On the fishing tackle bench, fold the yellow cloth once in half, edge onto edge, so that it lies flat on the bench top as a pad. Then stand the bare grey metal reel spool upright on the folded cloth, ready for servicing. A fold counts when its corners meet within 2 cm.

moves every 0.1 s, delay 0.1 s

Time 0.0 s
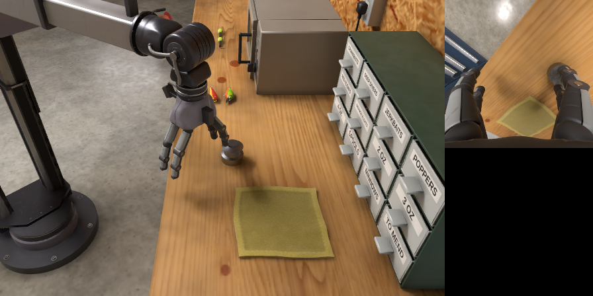C540 R485629405500600500570500571126t518426647i518574647m482574647r482426647e465567419

hold
R501500498500502499500t500506500i500494500m500494500r500506500
R503500496500505497500t500512500i500489500m500489500r500511500
R507500491500511493500t500511500i500489500m500489500r500511500
R511499486500518489500t500509499i500490499m500490499r500510499
R515497481500524485500t500506500i500489500m500489500r500511500
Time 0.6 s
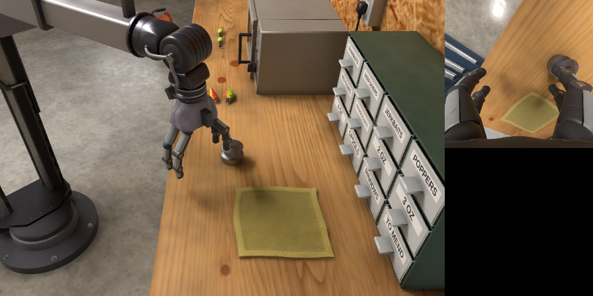C540 R488628403507600499578495563108t518438647i518562647m482562647r482438647e463567417

R518494479501528483500t500505500i500489500m500489500r500511500
R519492477503530482500t500506500i500488500m500488500r500512500
R520490475506532481500t500507500i500489500m500489500r500511500
R520489476508531482500t500508500i500489500m500489500r500511500
R520487476509530483500t500508500i500488500m500488500r500512500
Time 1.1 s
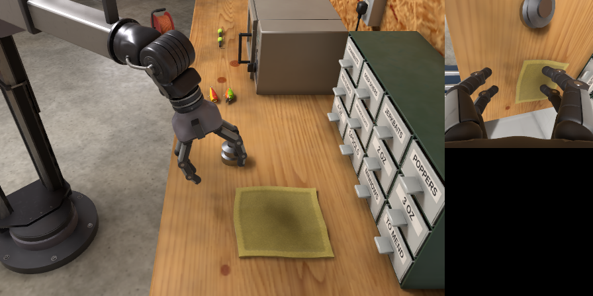C540 R498625391535593494593466515082t518448647i518546647m482546647r482454647e457567410

R520486475511530483500t500508500i500488500m500488500r500512500
R520486475513530483500t500509500i500488500m500488500r500512500
R521487475515529484500t500509500i500489500m500489500r500511500
R521488475517528485500t500511500i500495500m500495500r500505500
R522489474520527487500t500512500i500495500m500495500r500505500
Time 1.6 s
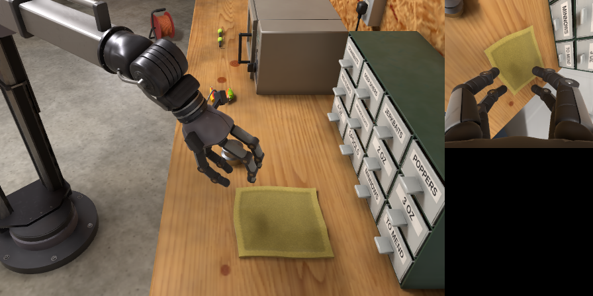C540 R510617378557582489572445457051t518461647i518529647m482529647r482471647e455567401

R522489474522526488500t500505500i500498500m500498500r500502500
R523490473524526489500t500509497i500483495m500483495r500517495
R522492473525525491500t500503500i500499500m500499500r500501500
R522493473526524492500t500507499i500492498m500492498r500508498
R522494474527522493500t500501501i500507502m500507502r500493502
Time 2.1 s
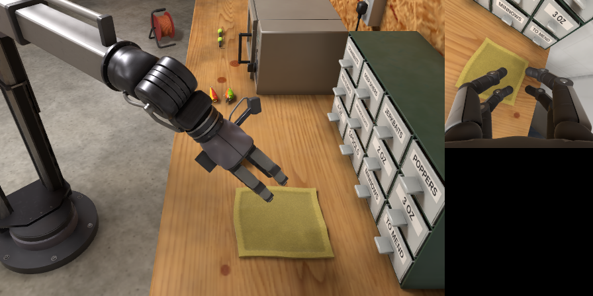C540 R523612363568573493527467410030t518474646i518521646m482521646r482479646e462567383

R520495477525519495500
R517495480521516496500
R511496486515511497500
R507497491510508498500
R504498495505504499500
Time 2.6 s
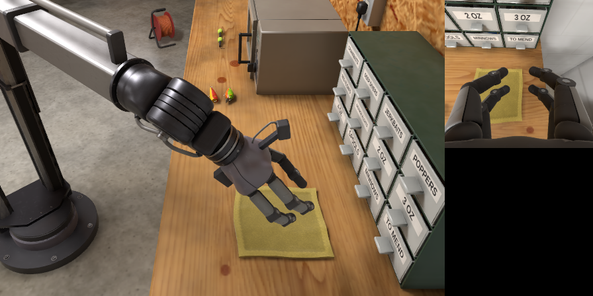C540 R530610354572570500502498400034t518475646i518525647m482525647r482475647e468567372

hold
R500500500
hold
hold
R500502500
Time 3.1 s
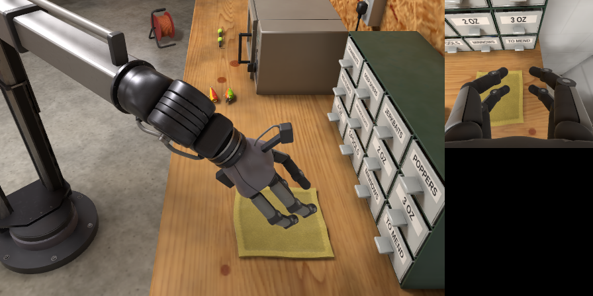C540 R531610353572569500500500400034t518475646i518525647m482525647r482475647e468567370

R500508500e500508500
R500516500e500516500
R500524500e502521500
R500529500e503523500
R500531500e504524500
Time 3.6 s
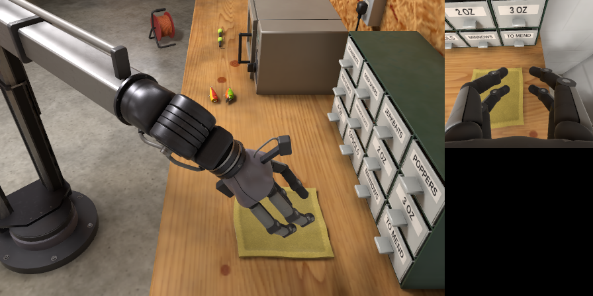C540 R531618353571570500500500400034t518475646i518525647m482525647r482475647e469575370

R500528500e502523500
R500526500e500522500
R500526500e500523500
R500526500e500523500
R500523500e499523500
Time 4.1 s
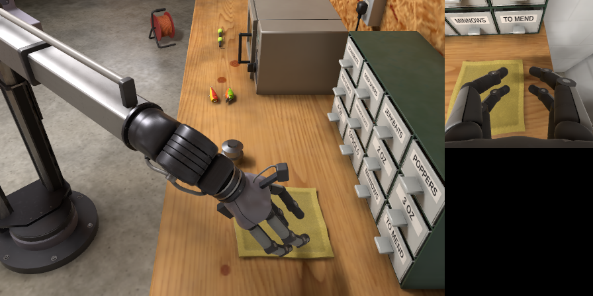C540 R531630353571571500500500400034t518475646i518525647m482525647r482475647e469585370

R500517500e497520500
R500509500e498511500
hold
hold
hold
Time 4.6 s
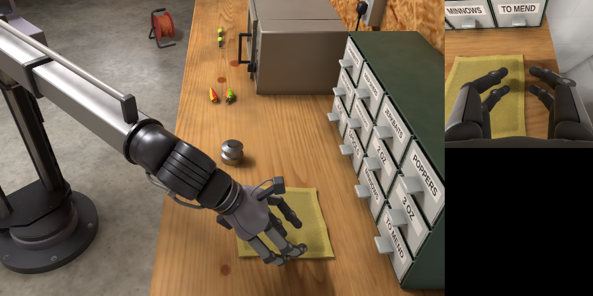C540 R531636353572569500500500400034t518475646i518525647m482525647r482475647e468593370

R501502499500500501500
R502503499500500502500
R502504500500500503500
R502505500500500504500
R502505500500500504500
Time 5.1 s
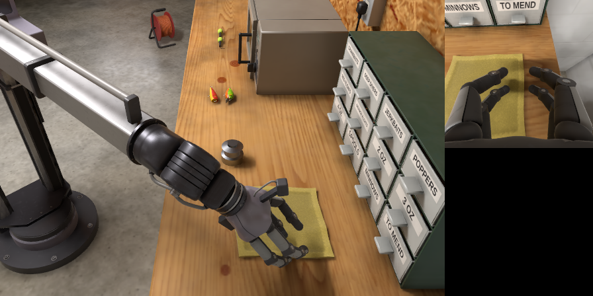C540 R532637353570571500500500400034t518475646i518525647m482525647r482475647e470593370

R502505499500500504500
R502505499500500504500
R502505499500500504500
R502505500500500504500
R502505500500500504500
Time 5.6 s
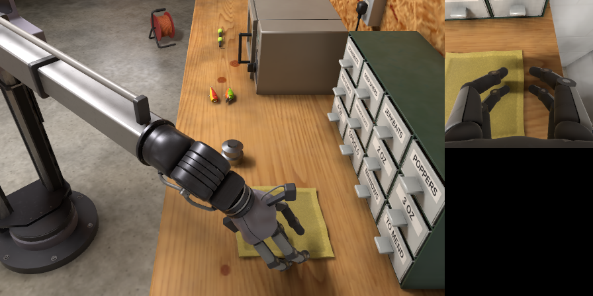C540 R532640353564576500500500400034t518475646i518525647m482525647r482475647e474593369

R501505500500500504500
R500500500500500499500
Rr500498501
hold
hold
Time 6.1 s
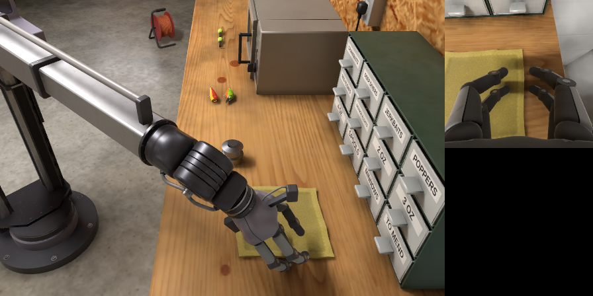C540 R532640353564577500500500400034t518475646i518525647m482526647r482475646e475593369

Rr500498501
hold
Rt500503501i500496500m500496500r500502501
Rt500504500i500495500m500495500r500504500
Rt500505500i500495500m500495500r500505500
Rt500505500i500495500m500495500r500505500
Rt500505500i500495500m500495500r500505500
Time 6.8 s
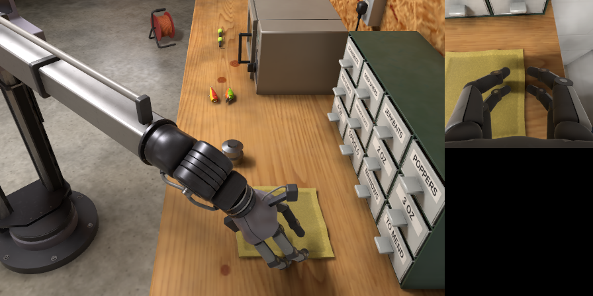C540 R532640353564577500500501400025t518479646i518521647m482521647r482477647e474593369

Rt500505500i500495500m500495500r500505500
Rt500505500i500495500m500495500r500505500
Rt500505500i500495500m500495500r500505500
Rt500505500i500495500m500495500r500505500
Rt500505500i500495500m500495500r500505500
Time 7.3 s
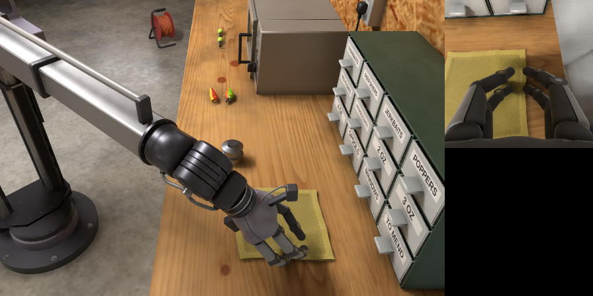C540 R532640353564577500500501400010t518487647i518514647m482514647r482482647e474593369

Rt500505500i500495500m500495500r500505500
Rt500505500i500495500m500494500r500505500
Rt500505500i500495500m500494500r500506500
Rt500505500i500495500m500493499r500501500
Rt500505500i500494500m500492499
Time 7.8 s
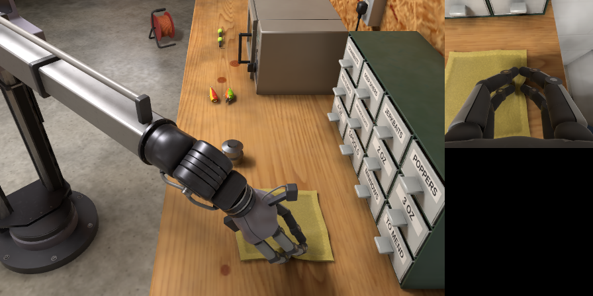C540 R532640353564577500500501400000t518494647i518508647m482510648r482485648e474593369

Rt500506499i500493499m500491498r500501499
Rt500503499i500495498m500495498r500504499
Rt500513493i500480490m500481490r500520492
R501501500t500525485i500465477m500465478r500536481
R500498500500500498500t500534474i500453460m500454461r500548466
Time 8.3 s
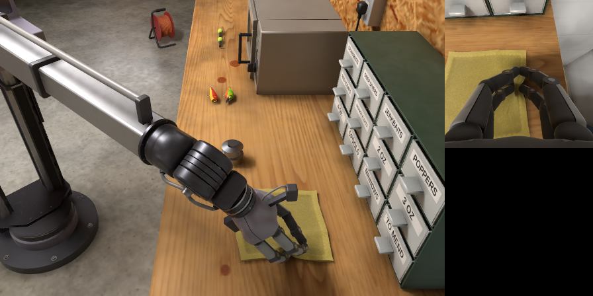C540 R532640353564577500500500400000t518496647i518506648m482505647r482486646e474593369

R499494501500500495500t500534474i500452458m500455461r500545466
R499491503499500494500i500452459r500545467
R499490504499500493500t500533476i500452459
R499491504500500494500
R498493504500500495500
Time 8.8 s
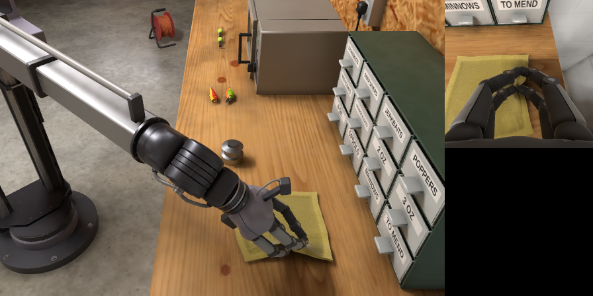C540 R532637354571571500500500400000t518498646i518506648m482504646r482488646e471593371

hold
R500498501500500499500
hold
hold
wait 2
R500498503500500499500
